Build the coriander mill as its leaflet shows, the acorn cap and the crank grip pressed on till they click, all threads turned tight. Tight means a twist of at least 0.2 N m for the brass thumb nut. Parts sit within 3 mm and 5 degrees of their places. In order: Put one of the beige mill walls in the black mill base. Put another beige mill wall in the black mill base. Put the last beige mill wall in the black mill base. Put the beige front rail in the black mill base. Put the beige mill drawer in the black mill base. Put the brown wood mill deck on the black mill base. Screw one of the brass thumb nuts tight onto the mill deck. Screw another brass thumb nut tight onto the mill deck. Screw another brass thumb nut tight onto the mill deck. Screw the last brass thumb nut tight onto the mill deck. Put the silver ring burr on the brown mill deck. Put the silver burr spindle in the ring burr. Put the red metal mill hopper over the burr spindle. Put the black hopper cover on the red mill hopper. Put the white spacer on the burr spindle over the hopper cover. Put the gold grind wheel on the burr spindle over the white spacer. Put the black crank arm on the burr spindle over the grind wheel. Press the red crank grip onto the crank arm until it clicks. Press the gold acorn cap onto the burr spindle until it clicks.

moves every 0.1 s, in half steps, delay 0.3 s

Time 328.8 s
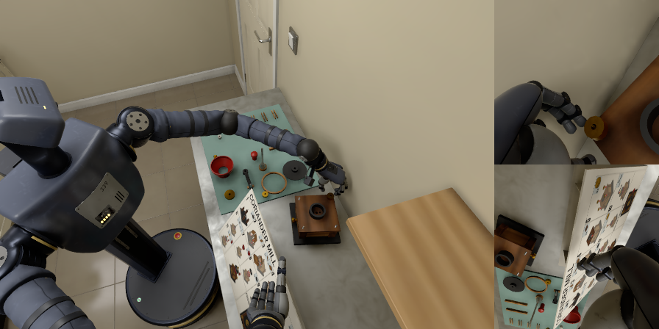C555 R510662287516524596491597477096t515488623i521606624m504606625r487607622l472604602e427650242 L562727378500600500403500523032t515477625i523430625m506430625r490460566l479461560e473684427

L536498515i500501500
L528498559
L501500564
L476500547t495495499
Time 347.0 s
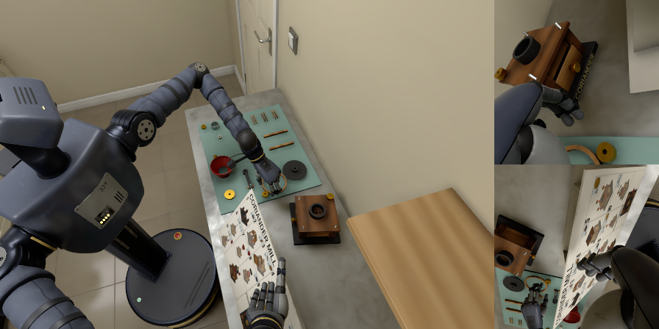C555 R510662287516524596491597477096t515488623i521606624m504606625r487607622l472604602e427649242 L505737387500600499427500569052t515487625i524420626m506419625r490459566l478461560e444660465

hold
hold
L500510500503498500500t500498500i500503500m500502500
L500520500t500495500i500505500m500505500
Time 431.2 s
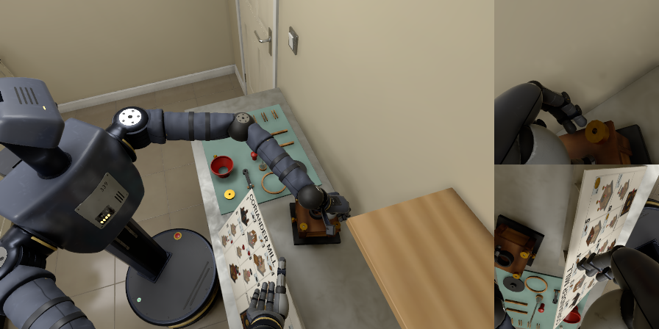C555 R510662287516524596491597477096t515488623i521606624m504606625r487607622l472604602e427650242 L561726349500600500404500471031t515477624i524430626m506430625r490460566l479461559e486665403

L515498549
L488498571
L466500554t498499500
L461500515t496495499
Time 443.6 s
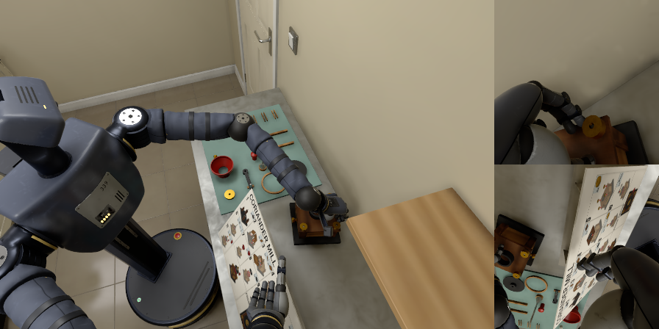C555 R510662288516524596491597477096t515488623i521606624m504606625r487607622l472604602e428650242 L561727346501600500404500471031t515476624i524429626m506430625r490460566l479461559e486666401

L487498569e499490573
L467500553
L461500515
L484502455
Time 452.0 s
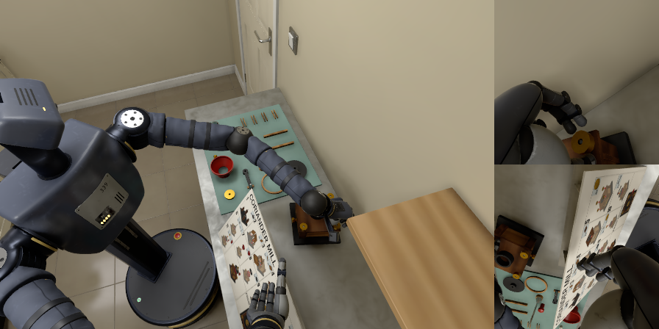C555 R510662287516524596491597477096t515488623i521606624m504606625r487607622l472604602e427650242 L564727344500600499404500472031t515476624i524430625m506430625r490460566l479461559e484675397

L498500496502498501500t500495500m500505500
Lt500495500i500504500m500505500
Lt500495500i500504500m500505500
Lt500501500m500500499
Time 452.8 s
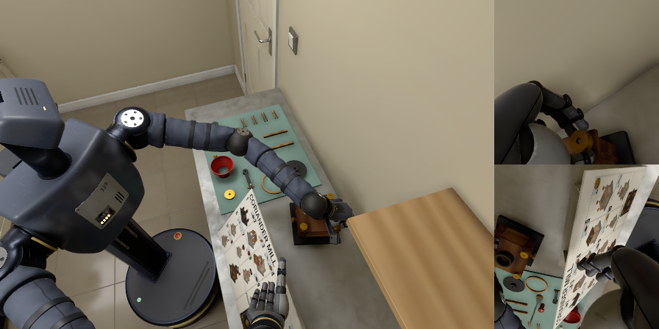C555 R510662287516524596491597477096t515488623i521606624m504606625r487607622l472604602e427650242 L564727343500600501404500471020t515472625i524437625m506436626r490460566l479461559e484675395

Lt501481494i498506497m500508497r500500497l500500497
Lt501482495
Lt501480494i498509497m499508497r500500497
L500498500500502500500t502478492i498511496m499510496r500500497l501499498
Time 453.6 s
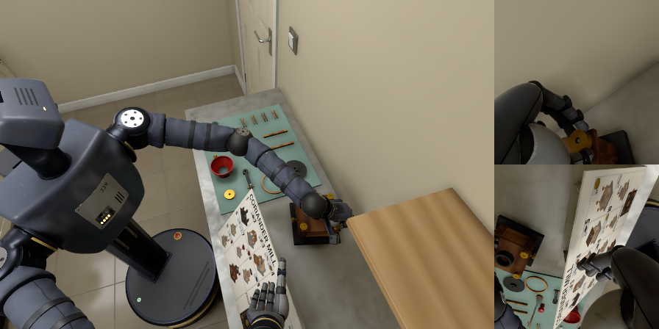C555 R510662287516524596491597477096t515488623i521606624m504606625r487607622l472604602e427650242 L564727343500600501404500473017t515469624i523439625m506437625r490460562l479460555e484675395

L500500500498538499500t499468486i498516494m500513494r500499497l500500498
L500500500498538499500t498467485i498517493l500499498
L500498500500536500500t496467485r500499498
L501498498499534502500t494468485i498518493r500499499
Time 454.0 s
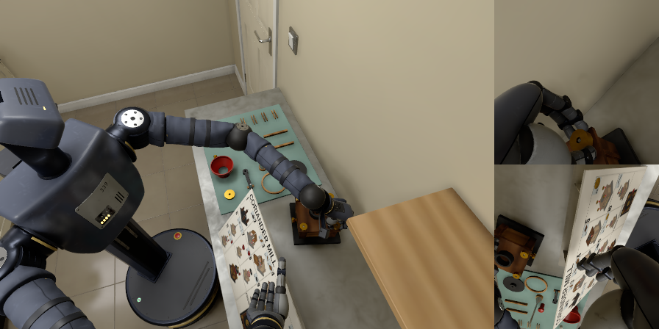C555 R510662287516524596491597477096t515488623i521606624m504606625r487607622l472604602e427650242 L564727343500600501400500499015t520469624i523438625m506439624r490459559l479459553e484675401

L501498498499532502500
L500498497500532500500t490468486m500510495r500499499
L500498497498532499500
L498498499498530499500t488469486r500499499
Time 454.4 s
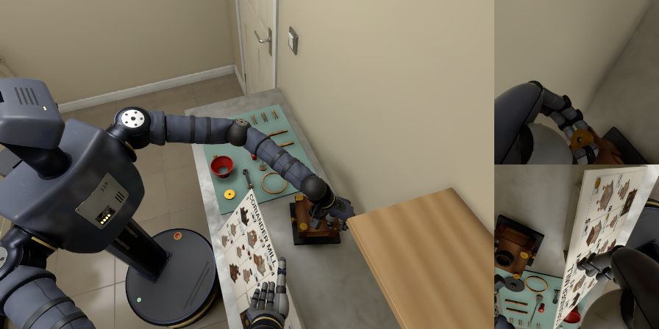C555 R510662287516524596491597477096t515488623i521606624m504606625r487607622l472604602e428650242 L564728344500600501403499525014t524468624i523438625m506441624r490458557l478459551e483675406

L500498500500526500500
L500498500500522500500t486470486i497516494m500512494
L500498500500520500500
L500498500500518500500t484470485i498515494
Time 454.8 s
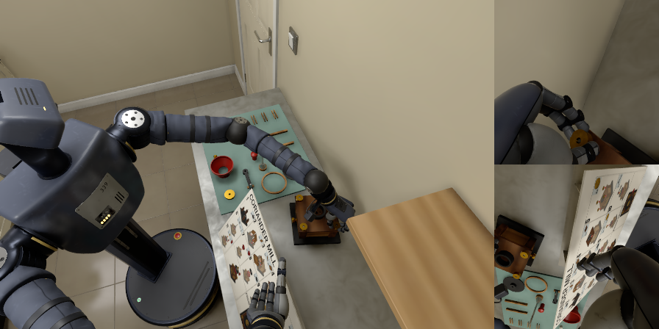C555 R510662287516524596491597477096t515488623i521606624m504606625r487607622l472604602e427650242 L564727343500600500411500546012t525467624i524439625m505440624r490457556l478459551e483675408

L502498501500512500500
hold
hold
L500500500500500500500i497513495m502512494
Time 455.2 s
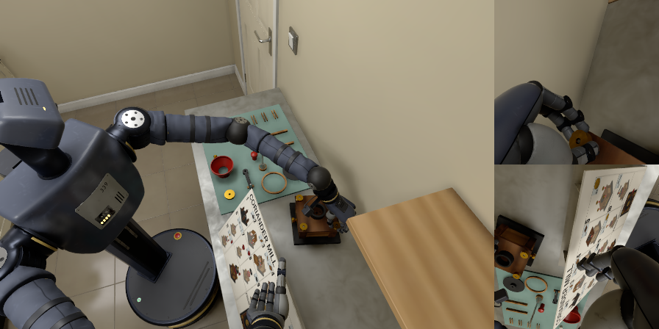C555 R510662287516524596491597477096t515488623i521606624m504606625r487607622l472604602e427650242 L563727343500600501418500557011t524466623i524440625m504440624r490457556l478459551e483675408

hold
hold
hold
L500500500500500500500
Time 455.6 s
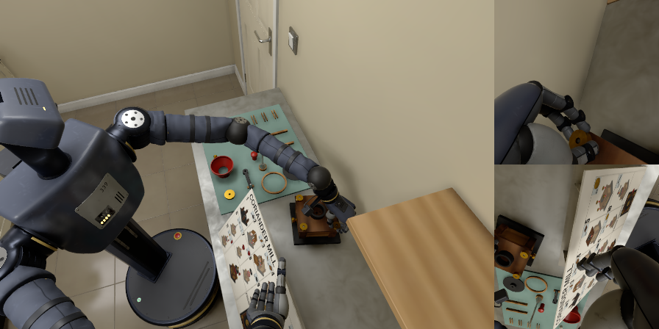C555 R510662287516524596491597477096t515488623i521606624m504606625r487607622l472604602e427650242 L563728343500600500417500556011t524466623i525440624m504440624r490457556l478459551e483675408

hold
hold
Li497512495
Lt486471487i497511496
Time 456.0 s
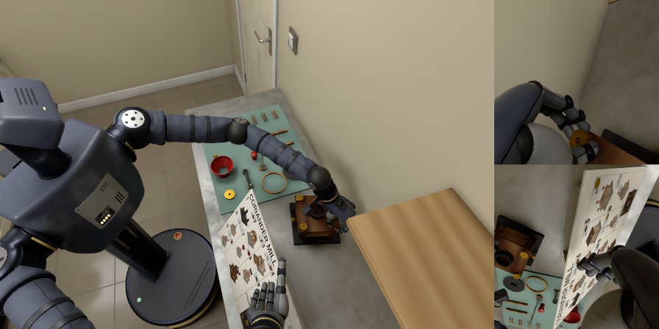C555 R510662287516524596491597477096t515488623i521606624m504606625r487607622l472604602e427650242 L563728343500600500417500556011t524466623i525440624m505439624r490457556l478459551e483675408

Lt494486495i498505498m500506497
L500498500500506500500t500501500i500499500m500500501
Lt500502500i500499500m500498500
Lt499503500i500498500m500497500
Lt498503500i500497500m500496500
Lt495509500i500491500m500491500r500501502l500501501
Lt491520501i500483501m501482501r500501504l501503503
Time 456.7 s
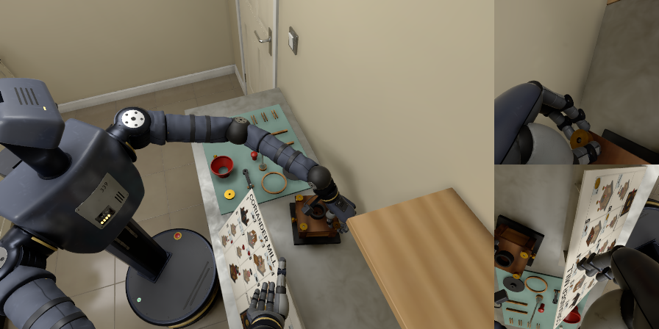C555 R510662287516524596491597477096t515488623i521606624m504606625r487607622l472604602e427650242 L564727343501600500418500557015t527468624i526439625m505439624r490457556l478459551e483675408

Lt492525501i499476501m501476501r500503505l500502505
Lt494518500m501483500r500501506l500501503
L500500500m501491500l500500502
Lt498502500r500500504l501500502
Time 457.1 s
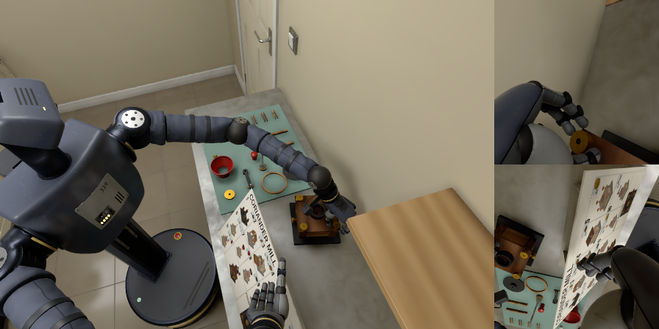C555 R510662287516524596491597477096t515488623i521606624m504606625r487607622l472604602e427650242 L563727343501600500418500558033t522477624i525430625m505429625r490458558l478460552e483675408

hold
Lr500500502
L500500500i499500500l500500502
Lr500500501
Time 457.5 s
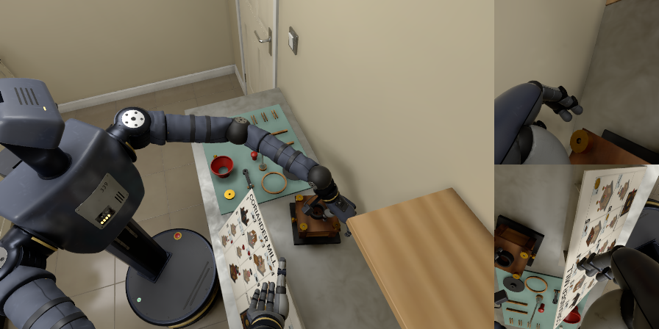C555 R510662287516524596491597477096t515488623i521606624m504606625r487607622l472604602e427650242 L564727343500600500418500558069t516495624i524412626m506411625r490460564l479461557e483675408

Ll500500502
L499484502
L498462503
L486444525500492500500
L467436556502480501500
L449444582500472500500
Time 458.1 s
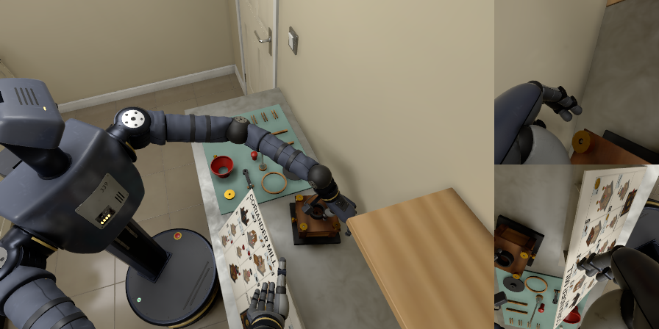C555 R510662287516524596491597477096t515488623i521606624m504606625r487607622l472604602e427650242 L564725343500600500418500558069t515495625i524411626m506411625r490460566l479461559e483675409

L436464597499468502500
L428484603499468502500
L427494605500468503500e441476603
L425500604500468503500e435468597
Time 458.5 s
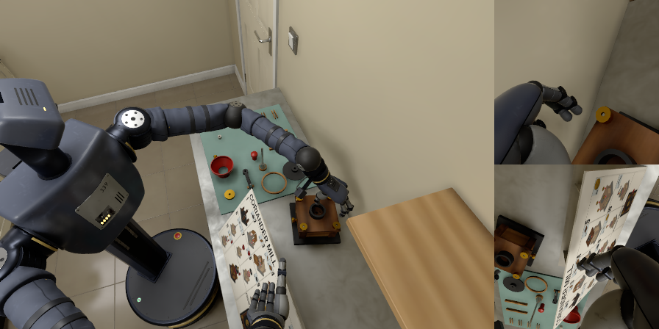C555 R510662287516524596491597477096t515488623i521606624m504606625r487607622l472604602e427650242 L555713357501600500410501544069t515495625i524411626m506411625r490460566l479461559e480671423

L422506601500468503500
L419510602500468503500
L419512602502470501500
L420514600502470501500
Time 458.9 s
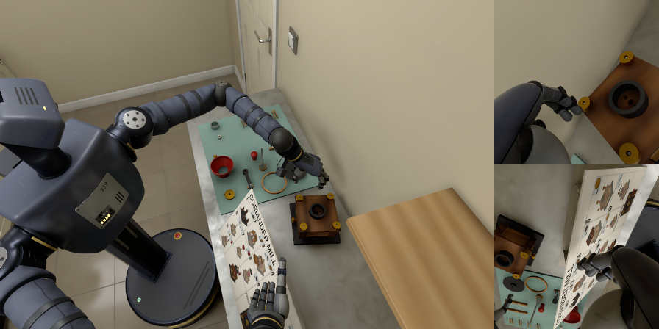C555 R510662287516524596491597477096t515488623i521606624m504606625r487607622l472604602e428650242 L539712379501600500402501521069t515495625i524411626m506411625r490460566l479461559e467666446

L419514599499470502500
L417516598499472502500
L417516598500472503500
L418516596502472501500e414432527
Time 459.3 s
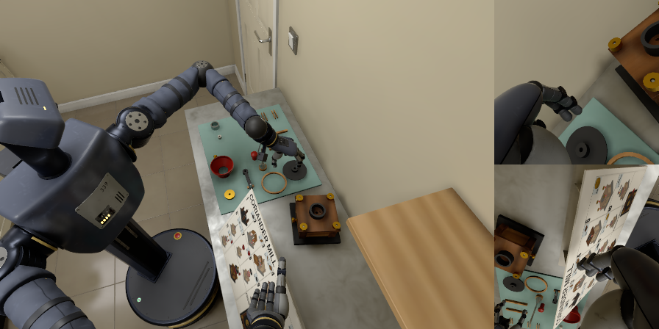C555 R510662287516524596491597477096t515488623i521606624m504606625r487607622l472604602e428650242 L522714401501600501400501498069t515495625i524411626m506411625r490460566l479461559e449656462

L417518595502474501500
L418520593499474502500
L415522594499474502500
L415522594502474501500
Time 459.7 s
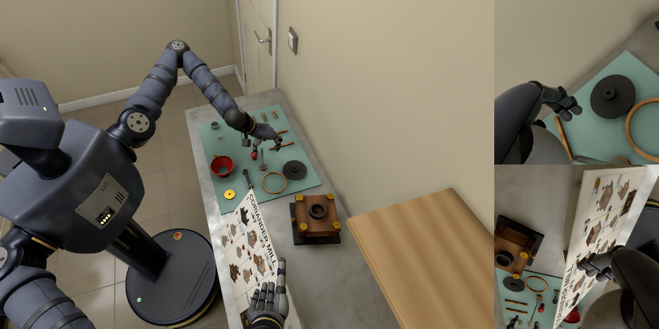C555 R510662287516524596491597477096t515488623i521606624m504606625r487607622l472604602e428650242 L504718423501600501403501477069t515495625i524411626m506411625r490460566l479461559e430640471

L415522594502474501500
L415522591500474500500
L415522591500476500500e425480493
L413524590502476501500
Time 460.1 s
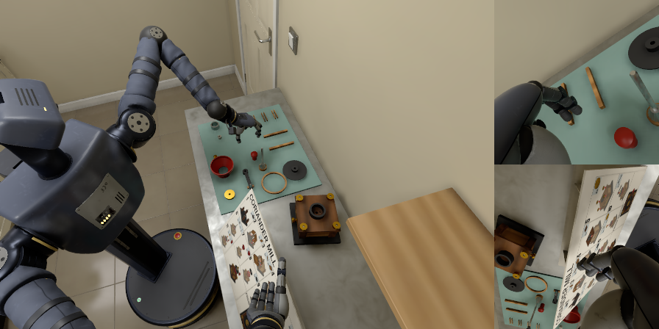C555 R510662287516524596491597477096t515488623i521606624m504606625r487607622l472604602e428650242 L485723444500600501409500458069t515495625i524411626m506411625r490460566l479461559e413627471

L413526590502476501500
L414530588500478500500
L414530588500478500500
L421530576499480502500
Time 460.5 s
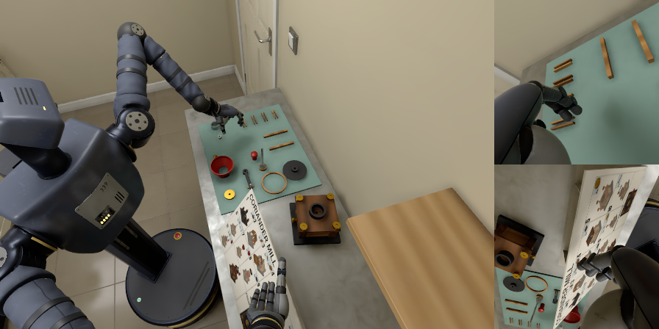C555 R510662287516524596491597477096t515488623i521606624m504606625r487607622l472604602e427650242 L466728464500600501419500441069t515495625i524411626m506411625r490460566l479461559e396622469

L435530561499484502500
L457530543502490501500
L477528523502494501500
L493520510
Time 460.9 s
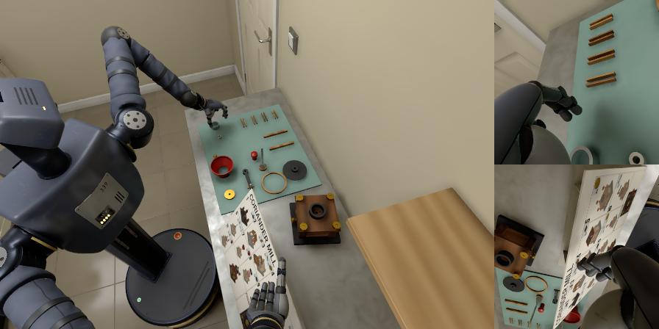C555 R510662287516524596491597477096t515488623i521606624m504606625r487607622l472604602e427650242 L449735481500600500429500430069t515495625i524411626m506411625r490460566l479461559e382623467

hold
hold
hold
hold
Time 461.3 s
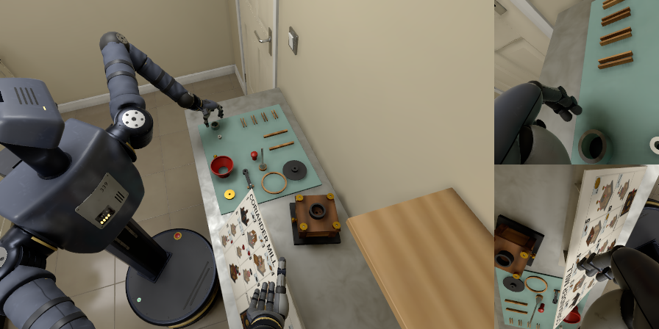C555 R510662287516524596491597477096t515488623i521606624m504606625r487607622l472604602e427650242 L444740486500600500432500427069t515495625i523411626m506411625r490460566l479461559e379628467

L500502500t500501500i500499500m500501500
L498512499501500498500t500496500i500504500m500505500
L497524500
L497526500m500505500
L498524499t500497500i500504500m500505500
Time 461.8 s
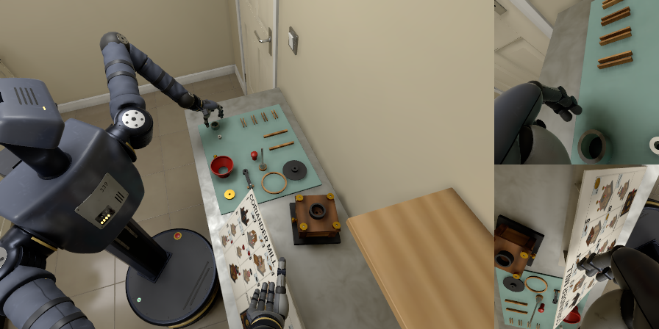C555 R510662287516524596491597477096t515488623i521606624m504606625r487607622l472604602e427650242 L444740486500600500432500427069t515495625i524411626m506412625r490460566l479461559e379628467

L500518500t500497500i500504500m500505500
L500512500t500497500i500504500m500505500
Lt500496500i500504500m500505500
Lt499496500i500505500m500505500
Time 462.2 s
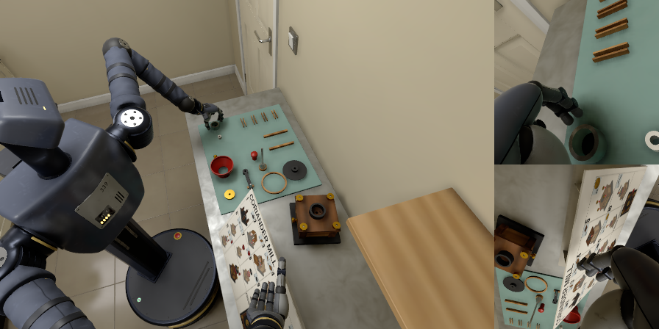C555 R510662287516524596491597477096t515488623i521606624m504606625r487607622l472604602e427650242 L444746486500600500432501427058t515491625i523417626m506418625r490460566l479461559e378634469

Lt499496500i500505500m500505500
Lt500496500i500505500m500505500
Lt500496500i500506500m500505500
Lt500496500i500506500m500505500
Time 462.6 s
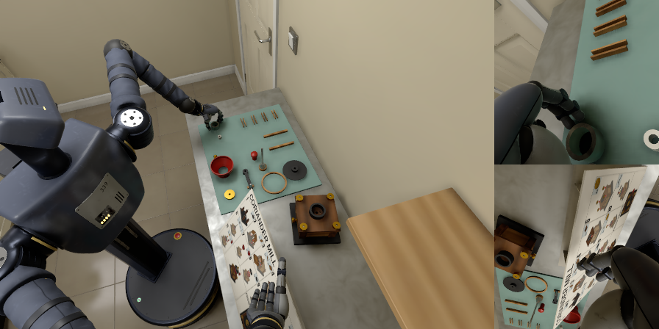C555 R510662287516524596491597477096t515488623i521606624m504606625r487607622l472604602e427650242 L444747486500600501432501427048t515487625i523422626m506424625r490460566l479461559e378635469

Lt500495500i500506500m500501500
Lt500495500i500506500m500499500
Lt500498499i500502499m500502499
Lt501491498i500505498m500506498r500500499l500500499
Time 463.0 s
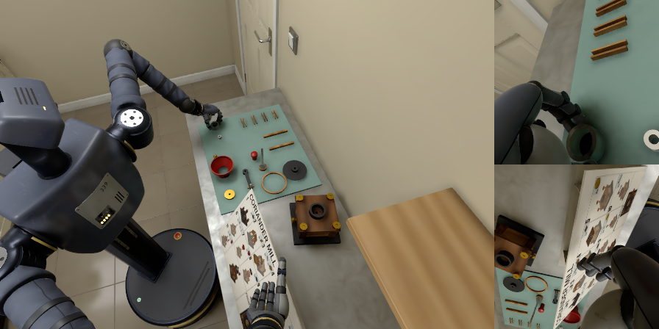C555 R510662287516524596491597477096t515488623i521606624m504606625r487607622l472604602e427650242 L444747486500600501432501427038t515482625i523429626m506429626r490460566l479461559e378635469

Lt501484497i499508498m500509498r500500497l501500497
Lm500507498
L500496500r500500497
L501482498t501484497i499508498m500507498r500500497l500500497
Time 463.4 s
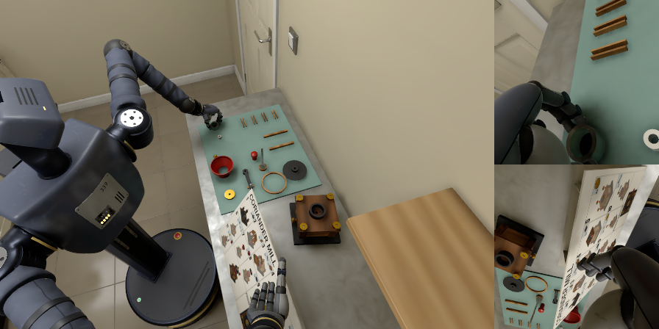C555 R510662287516524596491597477096t515488623i521606624m504606625r487607622l472604602e427650242 L444747486500600501432500427036t515481624i524430625m506430625r490460565l479461559e378635469

L502462497
L512440484r500500497
L527426465500504500500t501482496i499509498m499508497r500500497l500499498
L544424443502506501500t502480496i499510498m499509497l501499498
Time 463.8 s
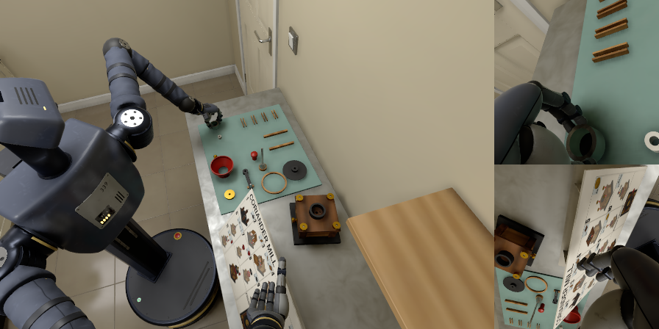C555 R510662287516524596491597477096t515488623i521606624m504606625r487607622l472604602e427650242 L444744486500600500432500427035t515480624i524431625m507430625r491460562l479461555e378634469

L559430427502508501500t502479495m499510497r499499498l500499498
L569440417502510501500i498510497r499499498
L572448414502512501500l500499499
L573454412502510501500r500499499l500499499
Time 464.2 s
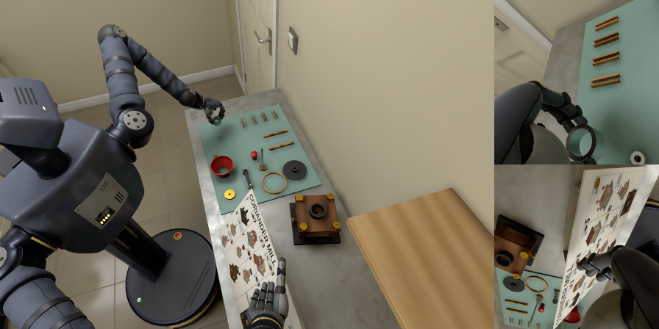C555 R510662287516524596491597477096t515488623i521606624m504606625r487607622l472604602e427650242 L451729477500600501430501429034t515480624i524431626m506430625r491460558l479460553e381621466

L574458411502510501500
L575464409502512501500
L575466409502512501500r500499499
L575468409503512502500
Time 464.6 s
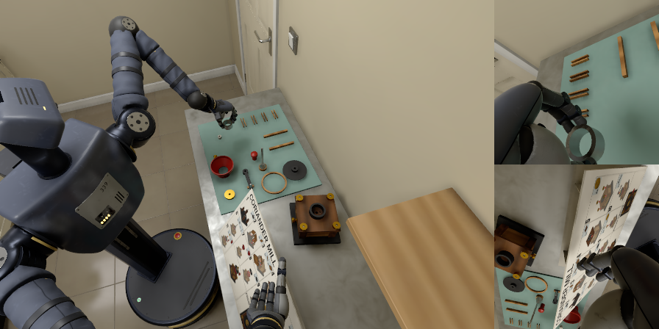C555 R510662287516524596491597477096t515488623i521606624m504606625r487607622l472604602e427650242 L467717457499600503424501435034t515480624i523431625m506431625r490459557l479459551e393615466

L576470407503512502500
L578474406502510501500
L578476406502510501500
L578478406502512501500
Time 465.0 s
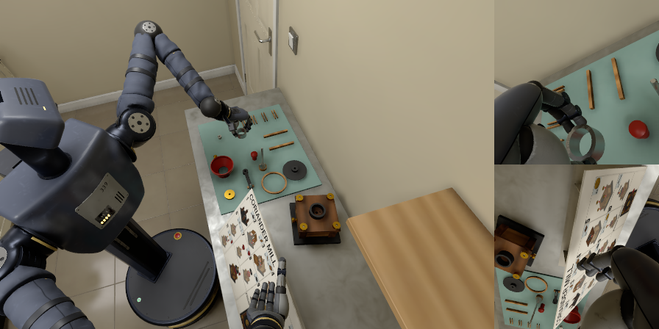C555 R510662287516524596491597477096t515488623i521606624m504606625r487607622l472604602e427650242 L483710437497600505419501442034t515480624i523431625m506431625r490458556l478459551e411621470

L578480406503512500500
L578484406503512500500
L577486403503512500500
L577488403503512500500
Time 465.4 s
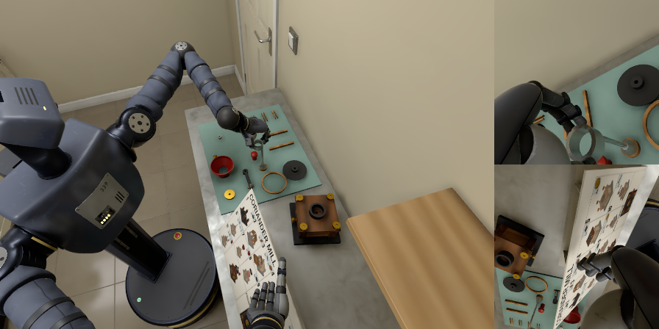C555 R510662287516524596491597477096t515488623i521606624m504606625r487607622l472604602e427650242 L500705417496600507414500449034t515480624i523431625m506431625r490458556l478459551e434641469

L577492403503512500500e590568406
L577496403503510500500e583546400
L577498403503510500500e573532399
L577506403503512500500
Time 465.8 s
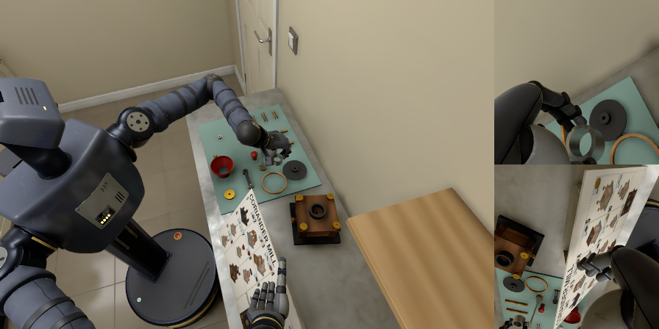C555 R510662287516524596491597477096t515488623i521606624m504606625r487607622l472604602e427650242 L518702396496599509410500457034t515480624i523431625m506431625r490458556l478459551e458665455

L576512405503512500500
L576524407503512500500
L572536414502512497500
L553548435502508497500
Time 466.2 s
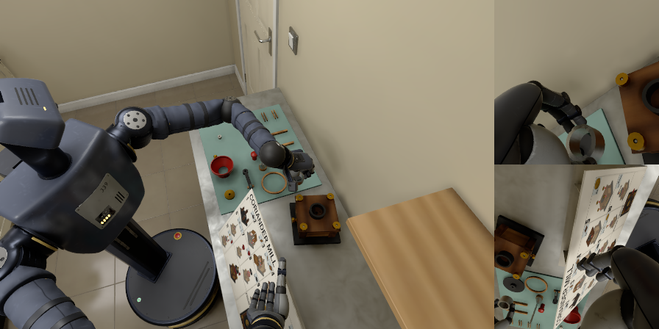C555 R510662287516524596491597477096t515488623i521606624m504606625r487607622l472604602e427650242 L535703375495599512407500464034t515480624i523431625m506431625r490458556l478459551e474673432

L533552460500506497500
L518546483
L505536496e498508499
L500520503
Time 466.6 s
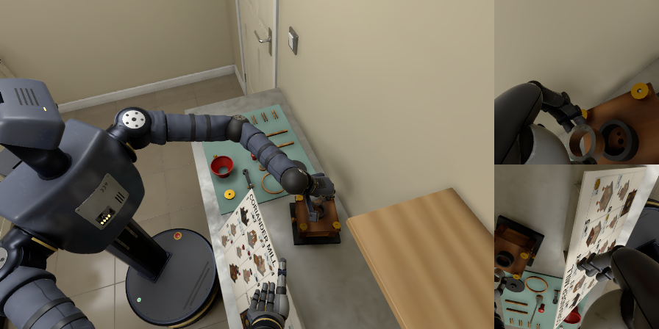C555 R510662286516524596491597477096t515488623i521606624m504606625r487607622l472604602e427650242 L548711358495599515404500471034t515480624i523431625m506431625r490458556l478459551e482676412

hold
Lt501480496r500499500l500499500
hold
L500500500
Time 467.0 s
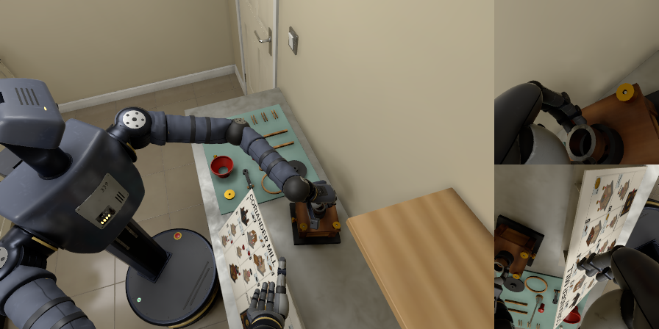C555 R510662287516524596491597477096t515488623i521606624m504606625r487607622l472604602e428650242 L550718357497599514404501472034t515480624i523431625m506431625r490458556l478459551e481678410

L500504500502500501500
L500508497504500501500
L500510497504500501500
L500508497
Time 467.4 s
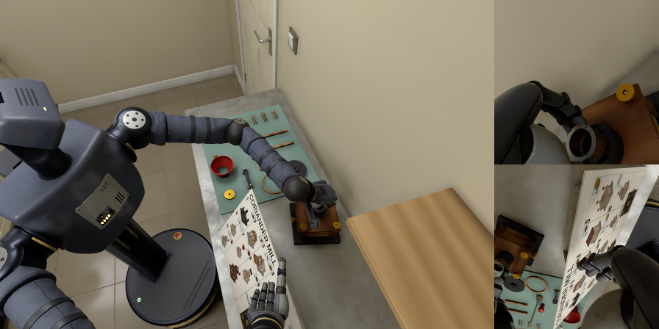C555 R510662287516524596491597477096t515488623i521606624m504606625r487607622l472604602e428650242 L550718357497599514404501472034t515480625i523431625m506431625r490457556l478458551e481678410

L500506497
L500504497
L501502498497500500500
L500502500494500498500
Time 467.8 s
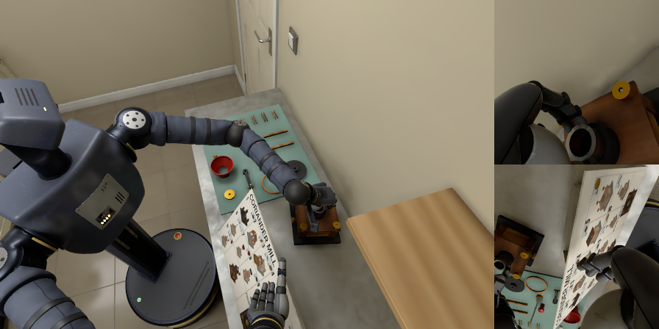C555 R510662287516524596491597477096t515488623i521606624m504606625r487607622l472604602e428650242 L550720357496599516404501472034t515480625i523431625m506431625r490457556l478458551e481679408

L499502502492500497500
L498502503492500497500
L499502504491500498500
L499504504490500497500
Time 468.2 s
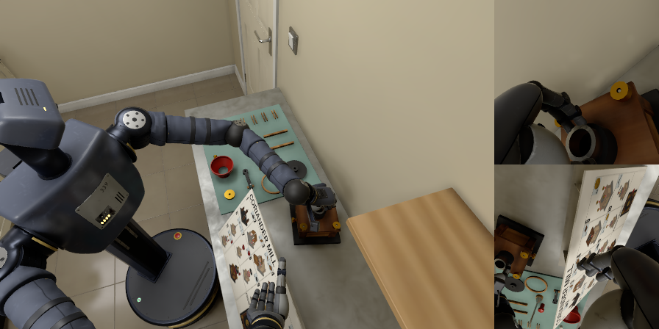C555 R510662287516524596491597477096t515488623i521606624m504606625r487607622l472604602e428650242 L550721356497599514404501472034t514480625i523431625m506431625r490457556l478458551e481680409

L498506503490500497500
L499506504490500497500
hold
L499500502
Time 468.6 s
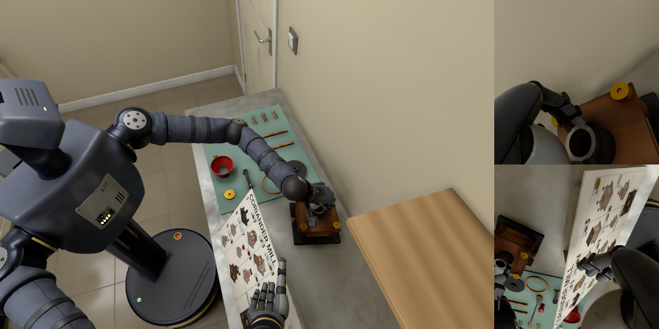C555 R510662287516524596491597477096t515488623i521606624m504606625r487607622l472604602e428650242 L550722357499600507404501472034t514480625i523431625m506431625r490457556l478458551e480681412

hold
hold
Lt501488498i500505499m500505498
Lt500499500i500501500m500501500
Lt500501500i500499500m500499500
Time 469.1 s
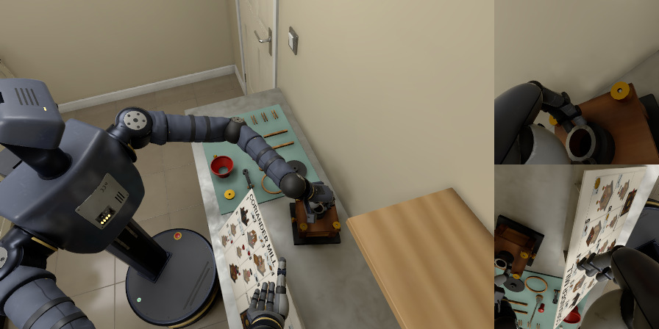C555 R510662287516524596491597477096t515488623i521606624m504606625r487607622l472604602e428650242 L550722357500600503404501472034t514480625i523431625m506431625r490457556l478458551e479682415

Lt500502500i500497500m500497500
Lt500503500i500496500m500496500
Lt500505500i500492500m500492500r500501502l500501501
Lt500503500l500502503
